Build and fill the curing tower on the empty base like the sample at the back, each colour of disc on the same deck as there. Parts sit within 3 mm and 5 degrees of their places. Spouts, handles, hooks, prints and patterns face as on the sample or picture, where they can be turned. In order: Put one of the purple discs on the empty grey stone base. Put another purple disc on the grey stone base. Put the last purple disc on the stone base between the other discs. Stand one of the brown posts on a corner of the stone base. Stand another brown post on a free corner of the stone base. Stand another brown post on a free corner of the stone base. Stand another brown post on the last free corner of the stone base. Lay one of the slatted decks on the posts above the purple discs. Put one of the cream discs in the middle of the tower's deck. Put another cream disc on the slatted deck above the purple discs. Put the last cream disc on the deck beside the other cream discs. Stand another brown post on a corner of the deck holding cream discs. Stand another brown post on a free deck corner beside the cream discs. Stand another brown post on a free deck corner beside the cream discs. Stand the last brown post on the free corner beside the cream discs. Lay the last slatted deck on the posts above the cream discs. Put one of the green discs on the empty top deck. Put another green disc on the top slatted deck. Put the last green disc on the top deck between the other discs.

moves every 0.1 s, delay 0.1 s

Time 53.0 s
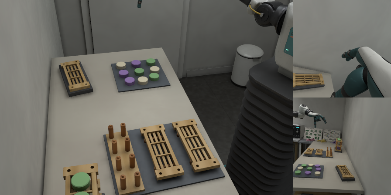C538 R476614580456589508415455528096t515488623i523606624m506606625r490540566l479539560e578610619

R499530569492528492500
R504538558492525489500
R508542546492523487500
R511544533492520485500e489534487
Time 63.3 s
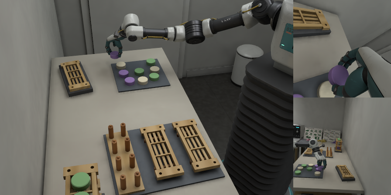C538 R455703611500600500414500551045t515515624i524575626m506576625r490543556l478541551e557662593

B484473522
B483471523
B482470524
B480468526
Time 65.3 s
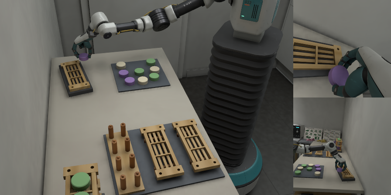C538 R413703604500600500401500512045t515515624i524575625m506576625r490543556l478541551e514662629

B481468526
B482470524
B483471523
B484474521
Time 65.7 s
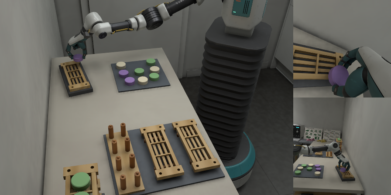C538 R406703602500600500400500505045t515515624i524575625m506576625r490543556l478541551e505662634

B485476519
B487479517
B489481515
B490483514
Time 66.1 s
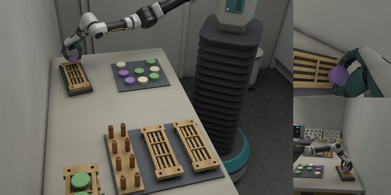C538 R401703599500600500400500500045t515515624i524575625m506576625r490543556l478541551e499662636

B492486511
Rt502517498 B493489509
B495492507
B496495505
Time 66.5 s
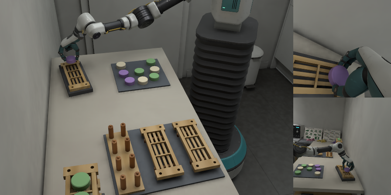C538 R399703598500600500400500497045t515515625i524575625m506575625r490543556l478541551e495662638

hold
hold
hold
hold
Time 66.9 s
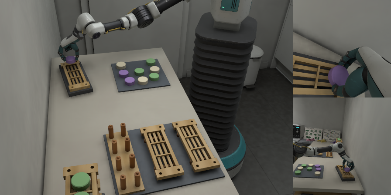C538 R399703597500600500400500497045t515515625i524575625m506575625r490543556l478541551e495662638

hold
R502499501
R502504497501500500500
R503511493502499500500
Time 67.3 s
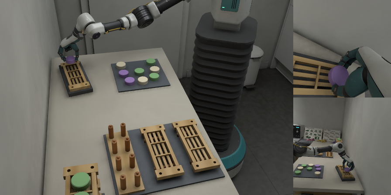C538 R399704597500600501400500497045t515515625i524575625m506575625r490543556l478541551e495662637

R504516493
R503517497
R502514500
R502510501
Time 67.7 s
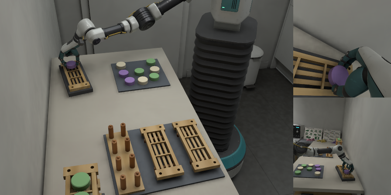C538 R399711595500600502400501496045t515515625i524575625m506575625r490543556l478541551e497662632

hold
hold
R503500501
hold
hold
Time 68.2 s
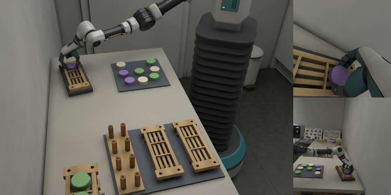C538 R399712595500600502400500496045t515515625i524574625m506575625r490543556l478541551e497662631

R502499501t501509499i499496500m500496499
Rt500499500i500499500m500499500
R503498501t500498500i500502500m500502500
R503497502t500497500i500505500m500505500
R502491502t500492500i500513500m500512500r500499502l500499501
R503484501t500489500i500517500m500513500r501497503l501497503
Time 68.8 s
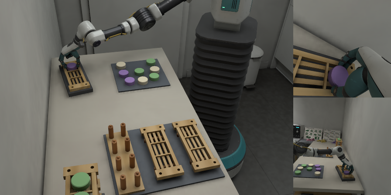C538 R399712595500600502400500496052t515511625i523577625m506579625r490543556l478541551e497663632

R510478500500499500500t500493500i500511500r500498506l501498505
R520477499500498500500t500498500i500504500m500504500r500499504
R532482499499497500500i500499500r500500503l500500502
R541489498499497500500r500500502l500501503
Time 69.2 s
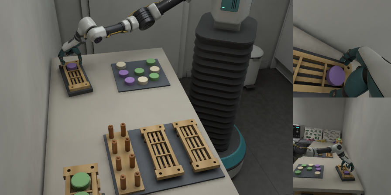C538 R403705595500600502400500494073t515503625i524591625m506590625r490540561l479539556e496666642

R548495497500496499500r500500502
R553498496500496499500r500500502
R557500495499495499500r500500502l500500501
R559502494499495499500r500500502
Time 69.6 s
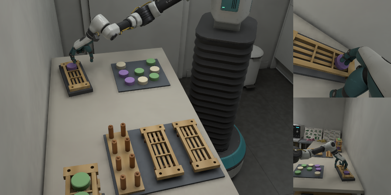C538 R421704593500600502401500489072t515503625i523590625m506590625r490540564l478540558e496666662

R559501495499495499500r500500502
R558501495500495499500l501499501
R558501494500494499500
R558502494499495499500
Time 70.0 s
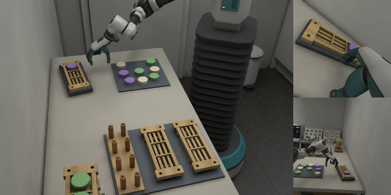C538 R444705591500600501402500482072t515503625i523590625m506590625r490540566l479539559e496662673

R555502494499495500500
R552503494500495500500
R541506495500496499500
R526511496
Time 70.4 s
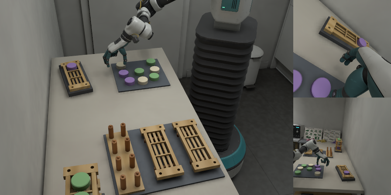C538 R464706590499600500403499476072t515503625i523590625m506590625r490540566l479539560e503671675

R512512498
R504507498
hold
hold
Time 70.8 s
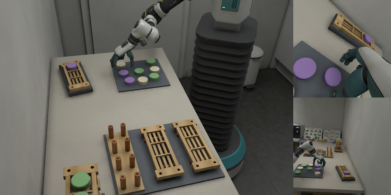C538 R469710589500600500403500475072t515503625i523590625m506590625r490540566l479539560e508677674

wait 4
R500499498
hold
hold
hold
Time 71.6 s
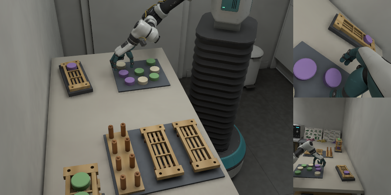C538 R469710589500600500403500475072t515503625i523590625m506590625r490540566l479539560e508678673

R501505499t500503500i500495500m500495500
R501510499
R501515499i500495500m500495500
R501514499500499501500t500503500i500495500m500495500
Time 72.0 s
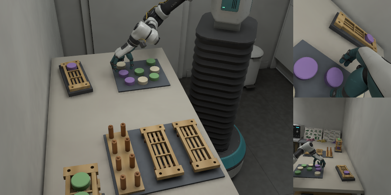C538 R469714588500600500403500475065t515506625i523585625m506585625r490540566l479539560e511681672

R501514499i500495500m500495500
R501512499t500503500i500495500m500495500
R501507499t500503500i500495500m500495500
Rt500503500i500495500m500495500
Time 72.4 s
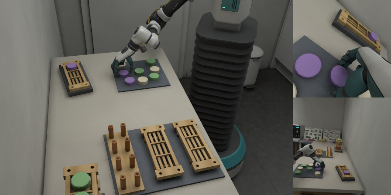C538 R469719588500600500403500474055t515509625i523579625m506579625r490540566l479539560e515685672

Rt500503500i500495500m500495500
R501498500t500504500i500495500m500495500
Rt500504500i500495500m500495500
Rt500501500i500499500m500499500
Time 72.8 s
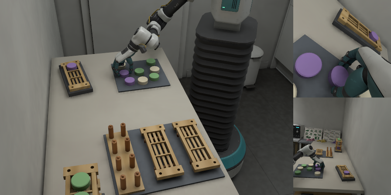C538 R469719588500600500403500474048t515511625i524574626m506574626r490540566l479539560e515685672

Rt500507499i500498499m500498499r500500499l500500499
Rt500514498i500495499m500495498r500500497l500500497
Rt501517498i499493499m500493498l501500497
Ri499492499m500492498r500500497
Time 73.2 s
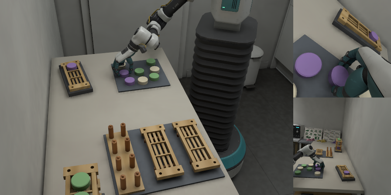C538 R469719588500600500403500474046t515513624i524574625m506574625r490540564l479539557e515685672

Rt501517498i499490498m500490497r500500497l501501497
R500495499
R499490498r500500497l500500498
R492485495500499500500m499491498r500500497l500500498
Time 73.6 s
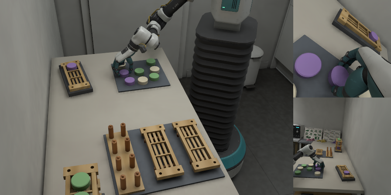C538 R468718588500600500403500474046t515513624i524573625m507573625r490540561l479540554e514684672

R480484490500497500500
R465484485500495500500
R456485480500493500500r500501498l500501499
R451486478500492500500
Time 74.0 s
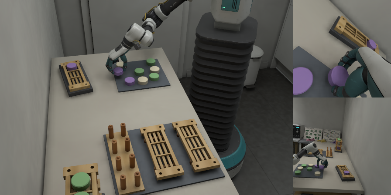C538 R457712583500600500405500468046t515513624i524573625m506573625r491540558l479540553e507678667

R449487477500492500500
R449487478500492501500r499501499l500501499
R450487478500492501500
R450487478500492501500
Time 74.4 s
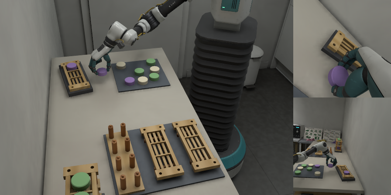C538 R436708575500600501409501458046t515513624i524573625m506573625r490541557l478541551e503676651

R450488477499492501500t502518498r500502499
R453489479499493501500
R459491482500494501500
R468494485500495501500
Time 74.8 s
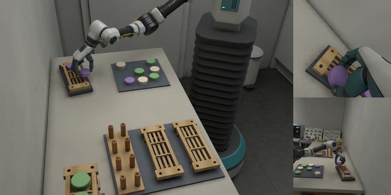C538 R417704567501600500414501450045t516513625i524573625m506573625r490543556l478541551e501668629

R480502490500496501500
R491507495
R498507499
R500501500500499501500
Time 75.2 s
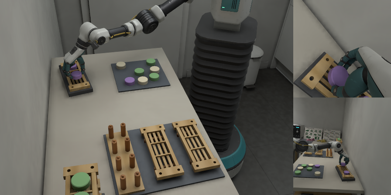C538 R411706564501600500415501447045t516513625i524573625m506573625r490543556l478541551e500660619

hold
R502498500500500501500
R503498501
R503498501t500518498
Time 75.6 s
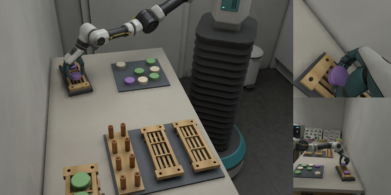C538 R411707563500600500416500446045t516513625i524573625m506573625r490543556l478541551e500660619

hold
R502502502
R503509502501500501500
R503514502
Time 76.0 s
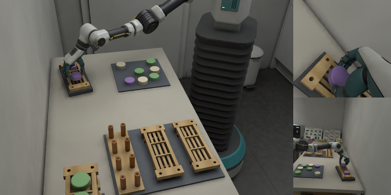C538 R411709564499600501416500446046t515513625i524573625m506573625r490543556l478541551e501661619

R503513501
R502508501
hold
hold
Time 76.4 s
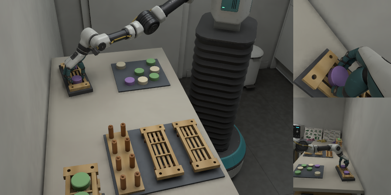C538 R411712564499600501416500446046t515512625i524573625m506573625r490543556l478541551e501661618

hold
R503500502
R503500503
hold
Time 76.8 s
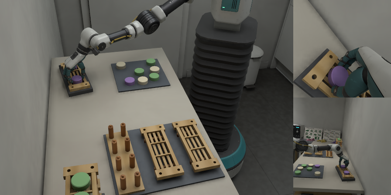C538 R411712564499600501416500446045t515512625i524573625m506573625r490543556l478541551e501661618

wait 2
Rt500509499i499496499m500496499
R503499503t501500500i500499500m500499500
Rt500498500i500502500m500502500
R502498502t500496500i500504500m500504500
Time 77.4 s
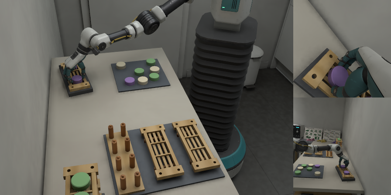C538 R411712564499600501416500446048t516511625i524574625m506574626r490543556l478541551e501662619

R502491502t500491500i500513500m500514500r500499502l500499501
R504483502t499487499i500518499m500519499r500497503l500499504
R513477502500498501500t499494500i500513500m500514500r500498506l500499503
R524477504500496500500t499500500i500504500m500505500r500499504l501499505
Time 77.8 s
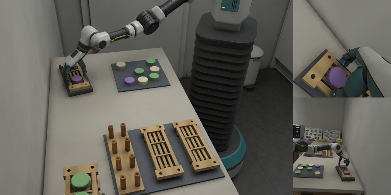C538 R412708564499600501416500446076t515500624i524591625m506591625r490540559l478540554e501664622

R537484505500494500500m500499500l501499504
R544491506499493500500t500503500r500500502l501499504
R552497505500491499500r500500502l500500502
R557499506500490499500r500500502l500500502
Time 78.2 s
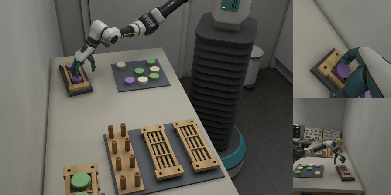C538 R428704566498600501421499438072t515503624i524590625m506590625r490540563l479539559e502673639

R562501506500490498500r500500502
R564502506499490498500r500500502
R562501506499489498500r500500502
R563501506500489499500
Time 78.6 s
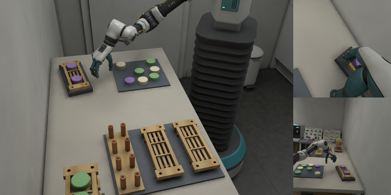C538 R452705568499600500430499428071t515504624i524590625m506590625r490540565l479539560e503675657

R561502506500490499500
R558503505500490499500
R549506504500491499500
R533511502500494499500
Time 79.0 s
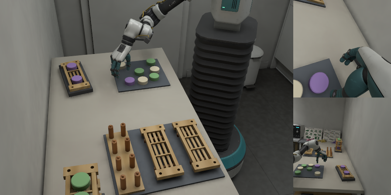C538 R474707571499600500440499420071t515504624i524590625m506590625r490540566l479539560e506677667

R516512501
R506508500
hold
hold
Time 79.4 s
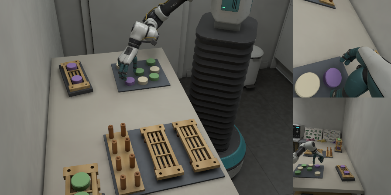C538 R478710571500600500442500418071t515504624i524590625m506590625r490540566l479539560e509681668

hold
R501507499t500504500i500494500m500495500
R501516499
R501521499t500505500i500494500m500495500
R501518499t500504500i500494500m500495500
